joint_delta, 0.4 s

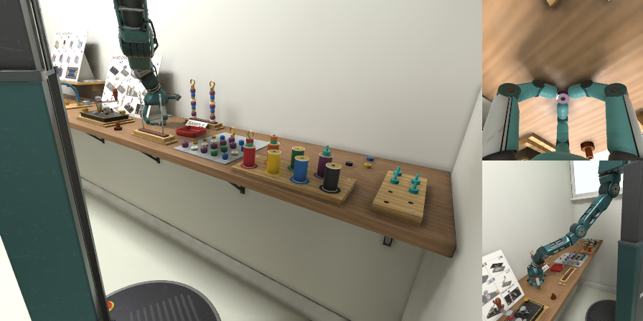R joints -80 42 35 -29 -46 -133, 213 549 -2, 0 0 -100, -67 -74 0, 21, tips 0 -19 137, 16 9 137, -16 9 137. Torso joints 715. Base. Camera 12 -619 278, 43 83 -36, 89 -46 3

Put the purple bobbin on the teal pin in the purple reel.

R500494520505486494481t500503498i494497497m506496497 B500500500
